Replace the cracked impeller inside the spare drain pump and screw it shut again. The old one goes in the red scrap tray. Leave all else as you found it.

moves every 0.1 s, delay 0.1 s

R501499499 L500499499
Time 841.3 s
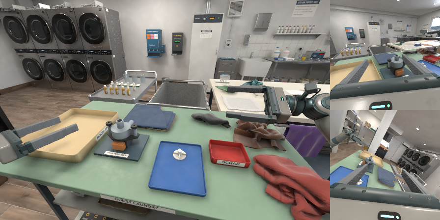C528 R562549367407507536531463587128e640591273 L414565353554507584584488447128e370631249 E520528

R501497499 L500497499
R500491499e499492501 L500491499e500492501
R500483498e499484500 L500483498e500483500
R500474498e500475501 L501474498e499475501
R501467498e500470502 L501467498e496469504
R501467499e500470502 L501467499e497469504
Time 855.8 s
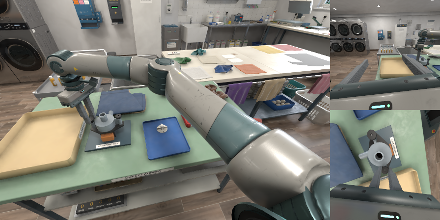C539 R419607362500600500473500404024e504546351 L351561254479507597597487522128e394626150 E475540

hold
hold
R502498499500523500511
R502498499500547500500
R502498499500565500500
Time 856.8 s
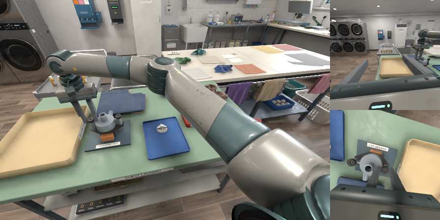C539 R419607362500600500400500491035e503545351 L351561254479507597597487522128e394626150 E475540

R502499499500573500500
R502499499500573501500
R502499499500574501500
R501499499500574501500
R501499499500574500500
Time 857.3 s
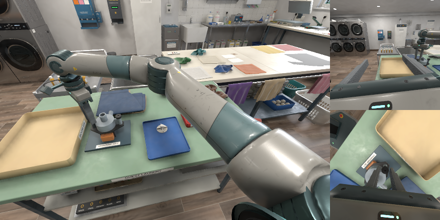C539 R419607362500600500442500581035e503545351 L351561254479507597597487522128e394626150 E475540

R501499499500573500500
R501499499500573500500
R501499500500573500500e497503498
R502499500500574500500
R502499500500574500500
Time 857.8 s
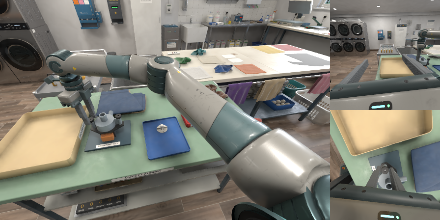C539 R419606362500600500541500591035e503544350 L351560254479507597597487522128e393625150 E475540

R501498499500574500500
R501498499501573500500
R501499499501573500500
R501499499500573500500
R501499500500574500500
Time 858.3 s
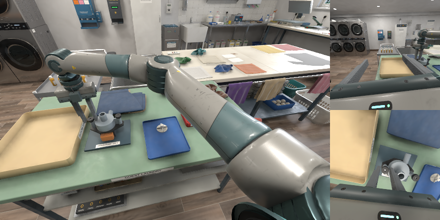C539 R418606362500600500599500511035e503544350 L351560254479507597597487522128e393625150 E475540

R502499500500574500500
R502499500500573500500
R502499499500573500500
R502499499500573500500
R501499499500566500465e497503499
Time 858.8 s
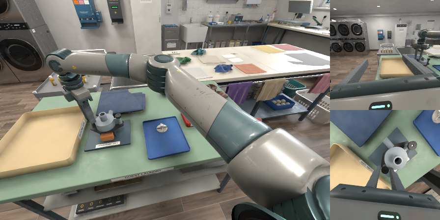C539 R418606362500600500560500420035e503543350 L351560254479507597597487522128e393625150 E475540

R501499499500528500500
R501499499500483500500
R501499499500448500500
R501498499500433500500
R501498499500428500500
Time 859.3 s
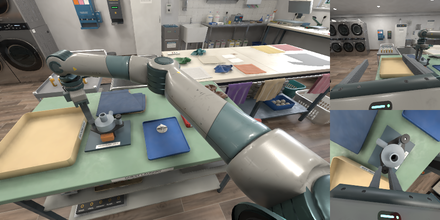C539 R418607362500600500571500430024e503545351 L351561254479507597597487522128e394626150 E475540

R501498500500427500500
R501498500500427500500
R501498500500427500500
R501498500500426500500
R501498500500426500500
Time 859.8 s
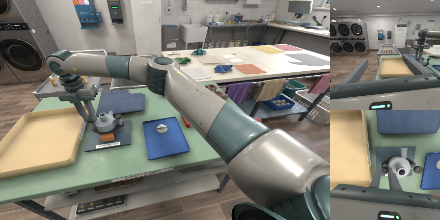C539 R418607362500600500597500525024e503545351 L351561254479507597597487522128e394626150 E475540

R501498500500426500500
R501498500500427500500
R501498500500427500500
R501498499500427500500
R501498499500426500500
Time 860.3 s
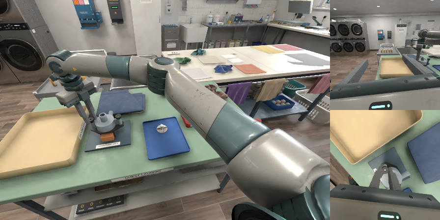C539 R418607362500600500527500596024e503545351 L351561254479507597597487522128e394626150 E475540

R501498499500426500500
R501498499500426500500
R501498499500426500500
R501498499500426500500
R501498499500427500500
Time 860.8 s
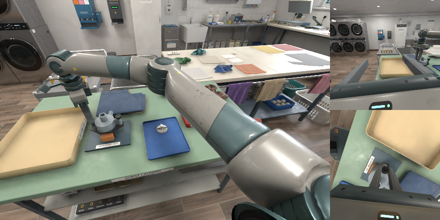C539 R419607362500600500431500572024e503545351 L351561254479507597597487522128e394626150 E475540

R501498499500427500500
R501498499500427500500
R501498499500426500500
R501498499500426500500
R501498499500426500500
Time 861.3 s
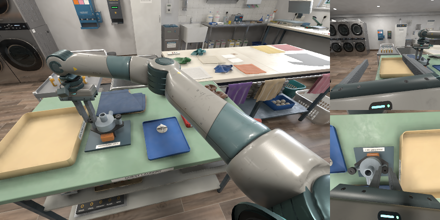C539 R418607362500600500403500477024e503546351 L351561254479507597597487522128e394626150 E475540

R501498499500426500500
R501498499500427500500
R501498499500430500500
R501498499500450500500
R501498499500472500500
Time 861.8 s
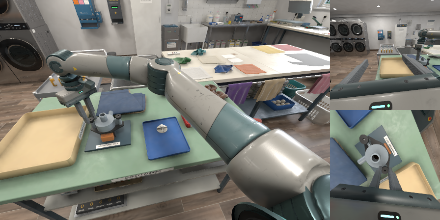C539 R418607362500600500465500406024e503546351 L351561254479507597597487522128e394626150 E475540

hold
hold
R501498499500499500500
hold
hold
R501498499500523500511
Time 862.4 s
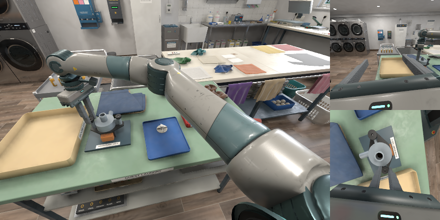C539 R418607362500600500474500403024e503546351 L351561254479507597597487522128e394626150 E475540

R501498499500546500500
R501498499500565500500
R502500500500571500500
R502500500500573500500
R502500500500573500500
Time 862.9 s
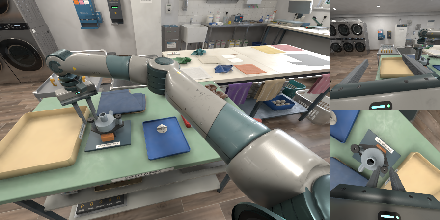C539 R418607362500600500412500452035e503545351 L351561254479507597597487522128e394626150 E475540

R502499500500573500500
R502499499500573500500
R502499499500574500500
R502499499500574500500
R501499500500574500500
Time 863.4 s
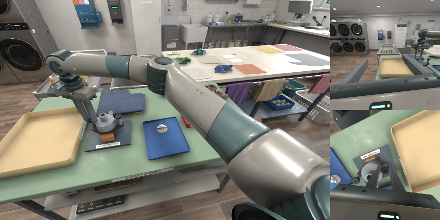C539 R418607362500600500414500551035e503545351 L351561254479507597597487522128e394626150 E475540

R501499500500573500500
R501499499500573501500
R502499499500573501500e498503500
R502499499500574500500
R502499500500574500500
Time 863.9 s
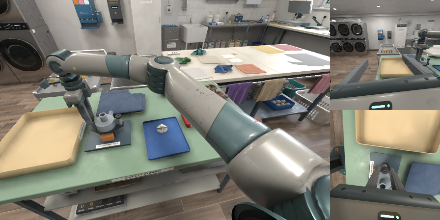C539 R418606362500600500500500600035e503544351 L351560254479507597597487522128e393625150 E475540

R501499499500574500500
R501499499501573500500
R502499499501573500500
R502499500500573500500
R501499500500574500500
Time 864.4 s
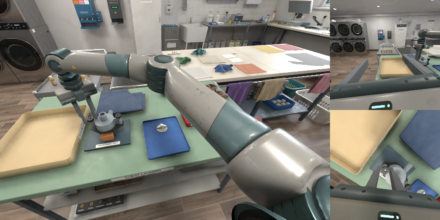C539 R418606362500600500586500551035e503544350 L351560254479507597597487522128e393625150 E475540

R501499500500574500500
R501499499500574500500
R502499499500573500500e499503500
R502499499500573500500
R502499500500573500500
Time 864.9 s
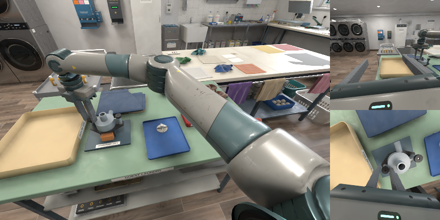C539 R418607362500600500587500451035e503545351 L351561254479507597597487522128e394626150 E475540

R502500499500574500500
R501499499500566500465
R501499499500528500500
R501499500500483500500
R501499500500448500500
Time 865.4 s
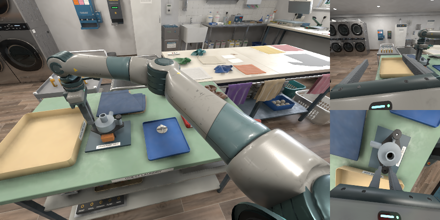C539 R418608362500600500542500409024e503546351 L351562254479507597597487522128e395627150 E475540

R502498500500433500500
R501498500500428500500
R501498500500427500500
R501498500500426500500
R501498500500426500500
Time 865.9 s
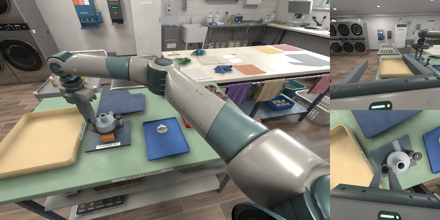C539 R418608362500600500599500484024e502546351 L351562254479507597597487522128e394626150 E475540

R501498500500427500500
R501498500500427500500
R501498500500427500500
R501498500500426500500
R501498500500426500500
